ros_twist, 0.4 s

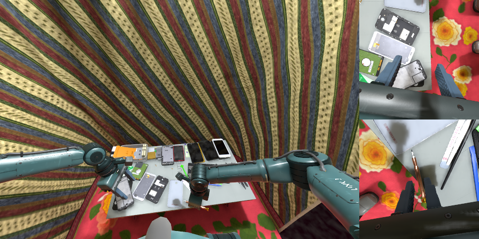R 372 -112 293, 0 0 -100, 91 -42 0, 20. L 416 162 399, -9 -33 -94, -97 26 0, 64. Base. Camera 115 -10 955, 79 -9 -61, -12 -99 0

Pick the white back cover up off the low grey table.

right_twist: {linear: {x: -0.001, y: -0.002, z: -0.045}, angular: {x: 0.00, y: 0.01, z: 0.00}}
right_gripper: {position: 0.020}
left_twist: {linear: {x: 0.000, y: 0.000, z: 0.000}, angular: {x: 0.00, y: 0.00, z: 0.00}}
left_gripper: {position: 0.064}
cmd_vel: {linear: {x: 0.000, y: 0.000}, angular: {z: 0.000}}
